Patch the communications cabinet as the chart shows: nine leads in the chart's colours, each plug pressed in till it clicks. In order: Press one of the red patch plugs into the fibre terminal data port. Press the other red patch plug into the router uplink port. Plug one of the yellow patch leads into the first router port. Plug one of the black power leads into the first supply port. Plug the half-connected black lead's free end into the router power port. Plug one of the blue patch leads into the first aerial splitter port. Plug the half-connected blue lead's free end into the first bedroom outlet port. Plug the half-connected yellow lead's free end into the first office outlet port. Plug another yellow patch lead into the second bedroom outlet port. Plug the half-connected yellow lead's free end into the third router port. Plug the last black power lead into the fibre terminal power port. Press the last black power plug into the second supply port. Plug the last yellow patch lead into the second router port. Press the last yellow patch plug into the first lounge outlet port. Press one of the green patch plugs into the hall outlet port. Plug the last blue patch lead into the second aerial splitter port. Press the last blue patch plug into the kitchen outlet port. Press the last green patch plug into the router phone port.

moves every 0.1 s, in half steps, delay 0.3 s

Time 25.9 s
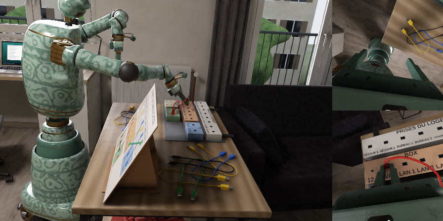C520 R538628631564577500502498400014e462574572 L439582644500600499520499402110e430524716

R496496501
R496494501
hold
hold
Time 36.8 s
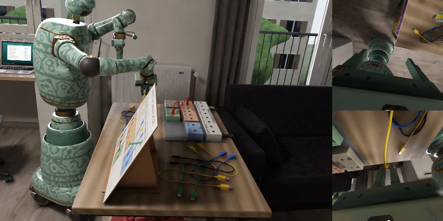C520 R480616624490589544402500478014e425565558 L438582666500600499503499400110e442524739

R539480493479472492500
R542482493478472490500
R544484493479472489500
R543486494481472487500
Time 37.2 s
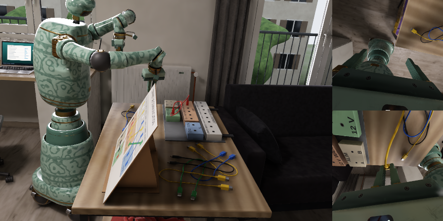C520 R487611623487595530408500460014e433561565 L438582666500600499503499400110e442524739

R546488495482472486500
R547490493483472483500
R549492495483472483500
R549494495484472482500
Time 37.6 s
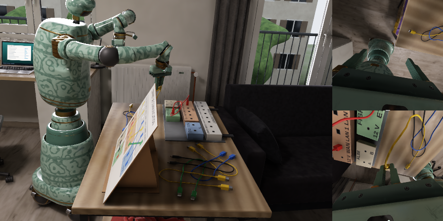C520 R498607621491599510421499439014e442557576 L438582666500600499503499400110e442524739

R550494496484470482500
R551496495486470481500
R551498495487472479500
R550500496490472479500
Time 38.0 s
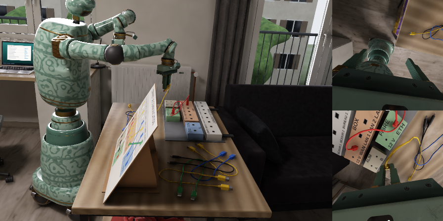C520 R509606619502600497437499423014e446556584 L438582666500600499503499400110e442524739

R551498498490472479500
R553498496490472477500
R554500498490472477500
R551504498493472477500
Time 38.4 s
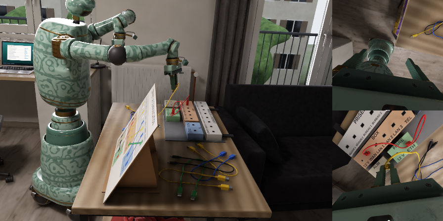C520 R521605618517598491455499411014e448558589 L438582666500600499503499400110e442524739

R548510500495470476500
R543520500496470474500
R535530501497472476500
R524538503497472476500e485528471
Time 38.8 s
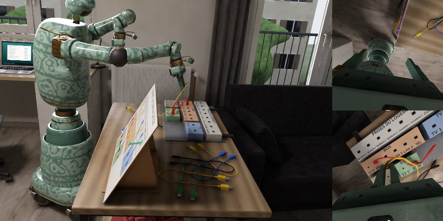C520 R532606618535593490476499403014e448562590 L438582666500600499503499400110e442524739

R513544502499474477500
R505548503501478480500
R501548502502486487500
R498540501
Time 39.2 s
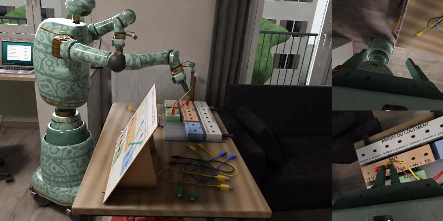C520 R538613619550587496494499400014e447566587 L438582666500600499503499400110e442524739

R498522501
hold
hold
hold
